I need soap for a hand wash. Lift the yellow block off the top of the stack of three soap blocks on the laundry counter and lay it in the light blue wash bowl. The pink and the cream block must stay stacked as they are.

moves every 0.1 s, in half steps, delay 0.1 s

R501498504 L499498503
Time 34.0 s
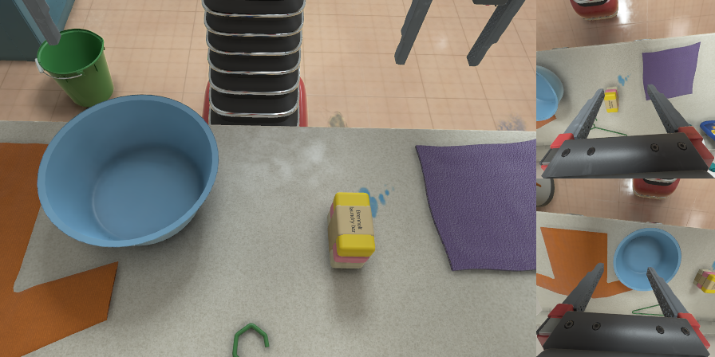C561 R431584347500600500600500498080e425522395 L558589345500600500600500498080e566527393

R498500501498500501500 L498502501498500501500
R494504496496500501500 L494508496
R487508487492502501500 L486524484492500501500
R480512479485504501500 L478540472485500501500
R473516471479506501500 L467558458477500499500
R470518466473508503500e485520511 L462568449468500500500e478570516
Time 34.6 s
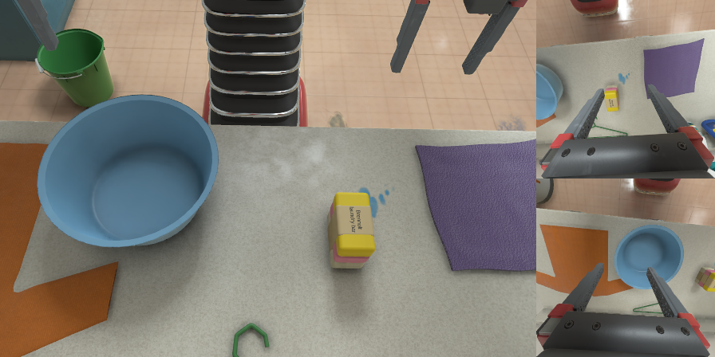C561 R429585344499600496600501497080e423524396 L556593342500600496600500498080e565530393

R472516467473508503500 L463562451466500501500
R479510473475506502500 L472546459471500501500
R484506482482504502500 L480530471477500501500
R487504487485502501500 L484522478482500502500
R491504491487502500500 L482518478483502499500
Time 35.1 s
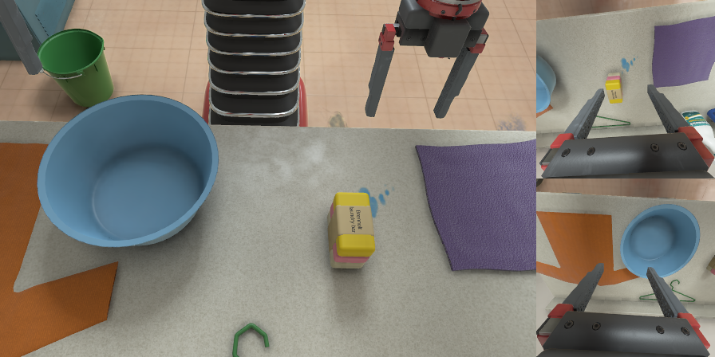C561 R424588338498598481600501493080e420528401 L551603334500598479600500498080e562540397

R491504491487502500500 L484514476483504499500
R489504487485504501500e496510508 L484520478483502499500e439606506
R485506482482504502500e503552509 L483530474479500501500e413638510
R482508477478506503500e506562513 L480544471473496503500e392658517
R482508472475504502500e518586509 L487568473473492503500e384658520
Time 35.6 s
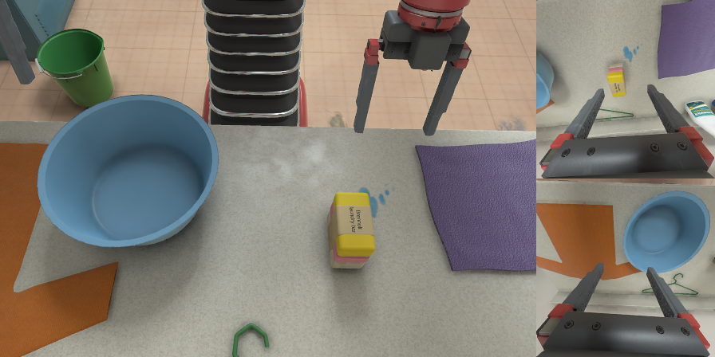C561 R422589336496596473600501491080e419534403 L546605328499595468600499493080e555550398

R480508471475506502500e535590503 L487578475473490503500e390640524
R479506473475506502500e546590498 L485576475475492500500e404614523
R476514478477508501500e549584496 L480564471475494500500e424594519
R473516477480508503500e543572496 L473560463474498498500e436584511
R473516477480508503500e534558495 L473556463477498499500e453578505
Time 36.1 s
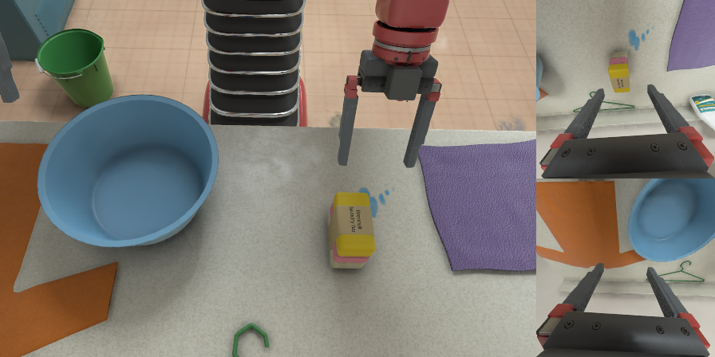C561 R418591330495591458599500488080e426550404 L542617321498588452600501498080e538572402

R479514480484506503500e525544492 L475544468482500497500e466562501
R482510485e515532493 L484528478487500498500e480542498
R491504492494502502500
L496504495496500499500
L498500501
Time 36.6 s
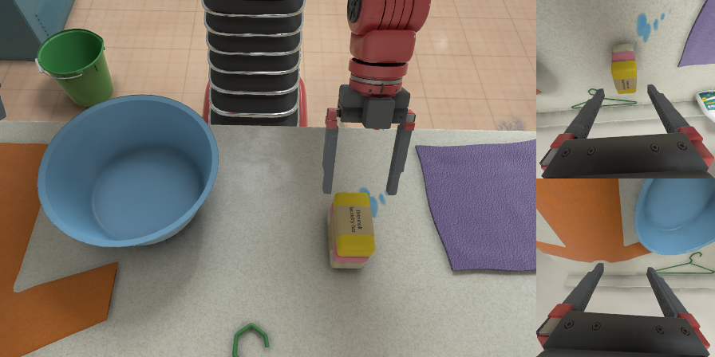C561 R415594326492587451599500485080e430556404 L539624316499583444600500498080e533580402

hold
hold
hold
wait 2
R504496505 L501494504
hold
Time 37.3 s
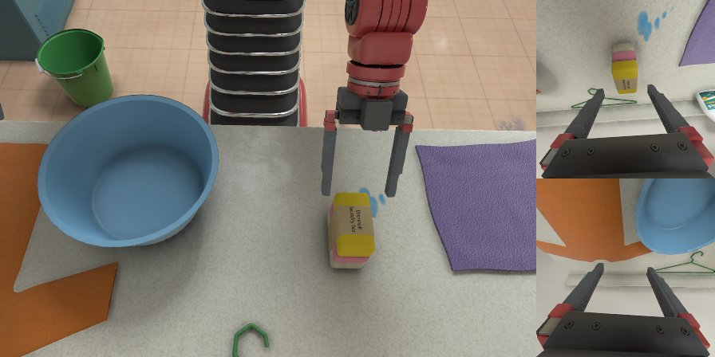C561 R414594326492587451599500484080e430556404 L538625316499583444600500498080e533580402

hold
R501496504 L501496504
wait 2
L503510495
L502526487
L504552480
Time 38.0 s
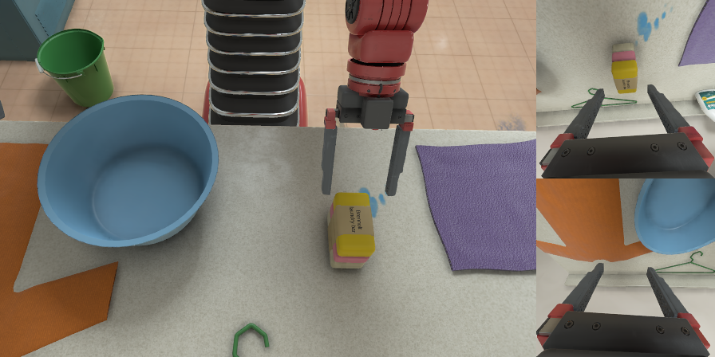C561 R415594326492587451599500484080e430556404 L538625316499583444600500498080e534581402

L501568478
L503566482
L503554491
L503532497
hold
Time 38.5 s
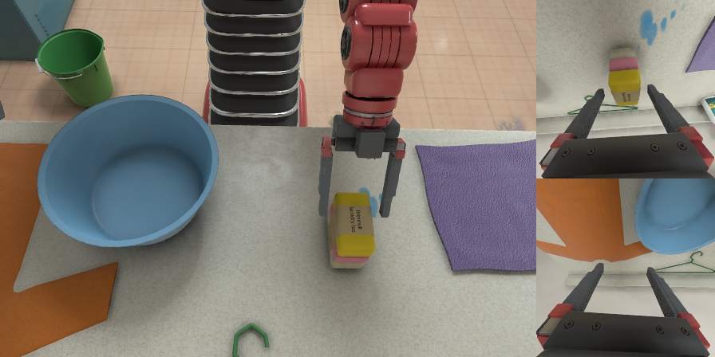C561 R415594326492587451599500484080e430556404 L538636312499583444600500498080e538585400

L501506504
L501502504500500500460
L501500504500500500460
L501498502500500500460
L501496502500500500460
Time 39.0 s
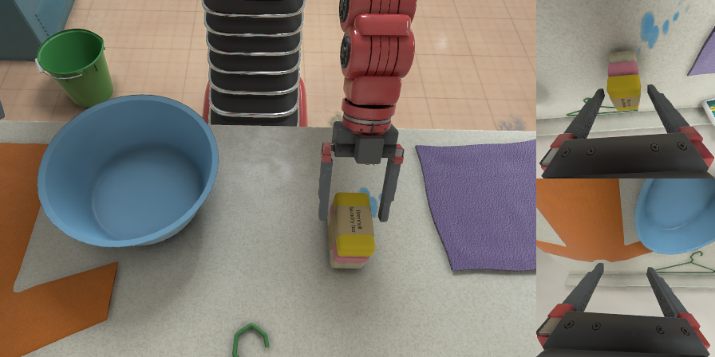C561 R415594326492587451599500484080e430556404 L539638312499583444600500498070e538585400

L501496502500500500460
L501496502500500500460
L499496503500500500490
L499484503500500500490
L497470503500500500490
L493444504
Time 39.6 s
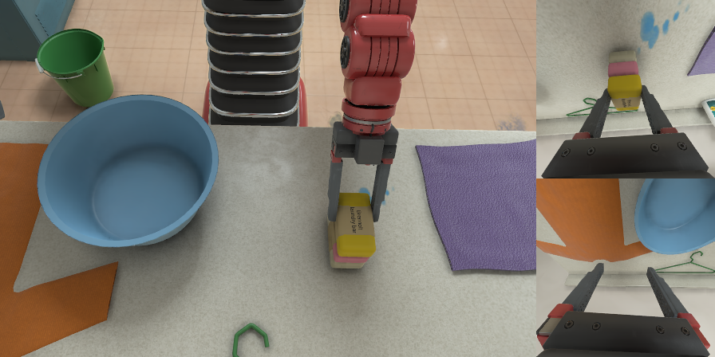C561 R415594326492587451599500484080e430556404 L539637312499583444600500498052e538585400

L485424505
L481420506
L478434505
L483458506
hold
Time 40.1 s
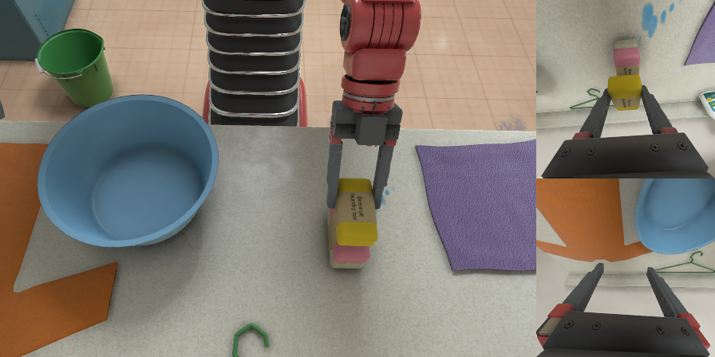C561 R415594326492587451599500484080e430556404 L536625312499583444600500498052e535579399

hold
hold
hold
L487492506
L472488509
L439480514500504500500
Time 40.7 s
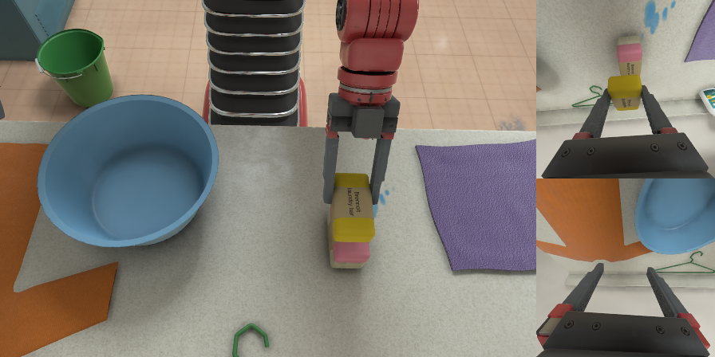C561 R415594326492587451599500484080e430556404 L534624313499583444600500498052e533578400

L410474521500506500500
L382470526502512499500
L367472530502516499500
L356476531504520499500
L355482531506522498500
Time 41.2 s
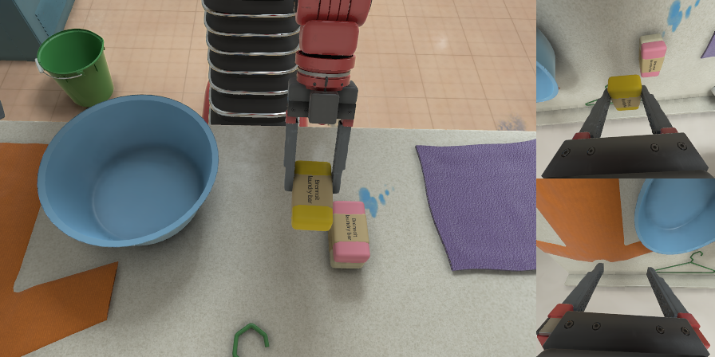C561 R415594326492587451599500484080e430556404 L516620316496584445600500492052e521575402

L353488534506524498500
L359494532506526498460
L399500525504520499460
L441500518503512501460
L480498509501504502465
